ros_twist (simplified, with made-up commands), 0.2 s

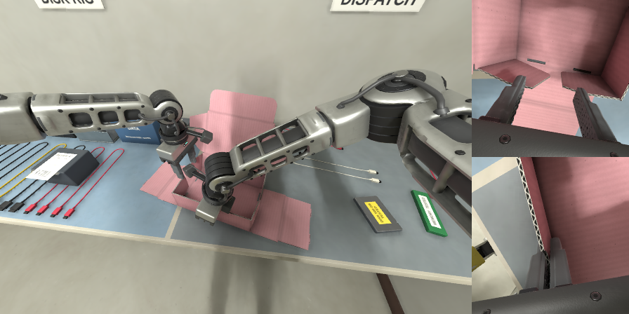R 345 67 35, 9 20 -98, 93 -36 1, 3. L 470 152 93, 5 -1 -100, -93 37 -5, 59. Base. Head 0 45. Camera 117 0 484, 71 0 -70, 0 -100 0

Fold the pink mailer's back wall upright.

right_twist: {linear: {x: 0.000, y: 0.000, z: 0.045}, angular: {x: 0.00, y: 0.00, z: 0.00}}
right_gripper: {position: 0.000}
left_twist: {linear: {x: -0.004, y: 0.001, z: -0.020}, angular: {x: 0.00, y: 0.00, z: 0.00}}
left_gripper: {position: 0.061}
cmd_vel: {linear: {x: 0.000, y: 0.000}, angular: {z: 0.00}}
head: {pan: 0.00, tilt: 0.00}
